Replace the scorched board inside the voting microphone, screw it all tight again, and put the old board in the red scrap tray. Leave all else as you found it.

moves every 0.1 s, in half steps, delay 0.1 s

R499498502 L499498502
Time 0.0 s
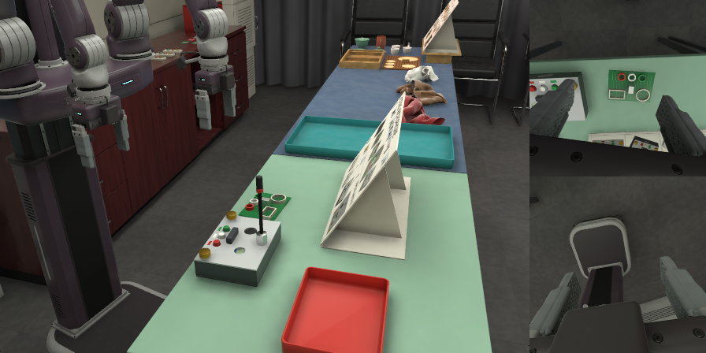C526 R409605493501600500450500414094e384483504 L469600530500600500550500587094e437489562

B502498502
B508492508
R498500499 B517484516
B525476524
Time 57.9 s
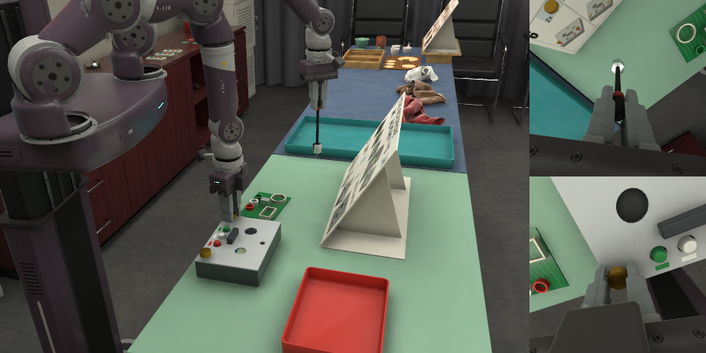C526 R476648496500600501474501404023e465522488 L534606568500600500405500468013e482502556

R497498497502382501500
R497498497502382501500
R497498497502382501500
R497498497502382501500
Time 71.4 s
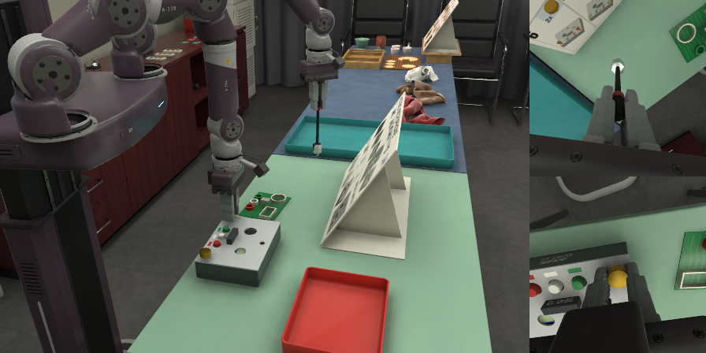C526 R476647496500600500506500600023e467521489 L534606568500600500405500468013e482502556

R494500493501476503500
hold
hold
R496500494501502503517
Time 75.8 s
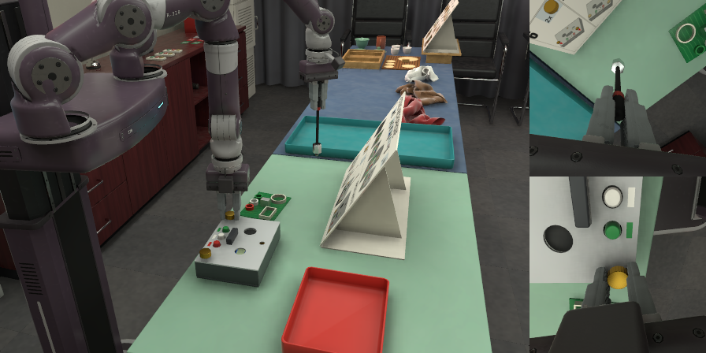C526 R475647495499600500400499501023e469521490 L534606568500600500405500468013e482502556

R493498497502384501500
R494498498502380501500
R493498497503380499500
R493498497503380499500
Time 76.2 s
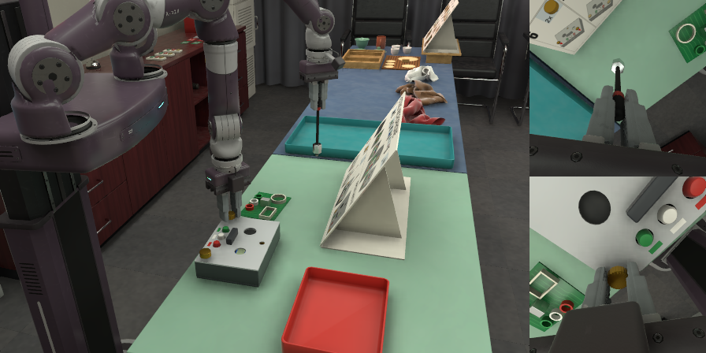C526 R475647495499600500434499425023e468521490 L534606568500600500405500468013e482501556

R493498497502382501500
R493498497502382501500
R493498497502380501500
R493498495502380501500
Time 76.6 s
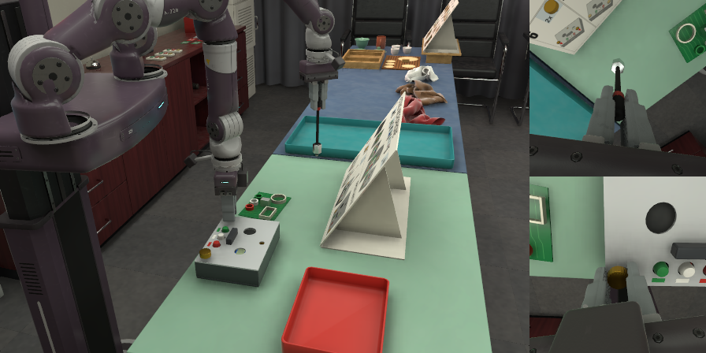C526 R475647495499600500517500402023e468520490 L534606568500600500405500468013e482501556

R495498496504382502500
R495498496504382502500
R495498496502382501500
R495500496502382501500
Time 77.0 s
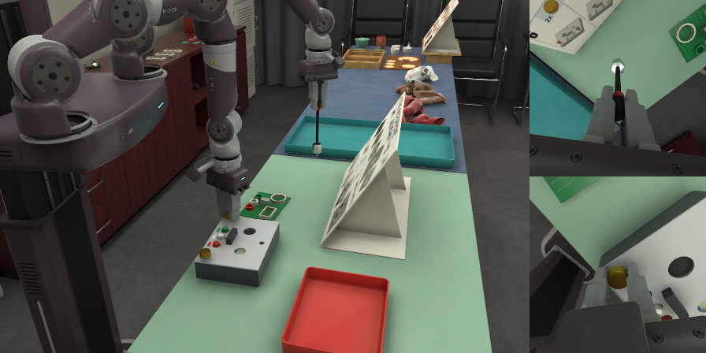C526 R475647495500600500588500452023e468521490 L534606568500600500405500468013e482501556

R496500494502382501500
R496500494501382503500
R496500494501382503500
R496498494501382503500
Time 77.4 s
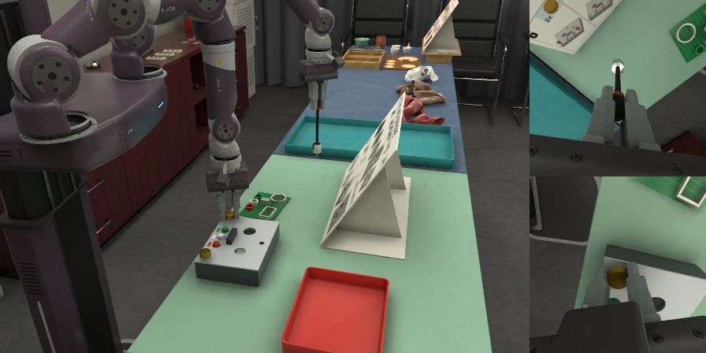C526 R475647495500600500592500539023e467521489 L534606568500600500405500468013e482502556

R496498494501382503500e494500493 Le502500501
R496496494504382502500e491500492 Le502498501
R496494494504382502500e489498489 Le502498501
R496494494502390501500
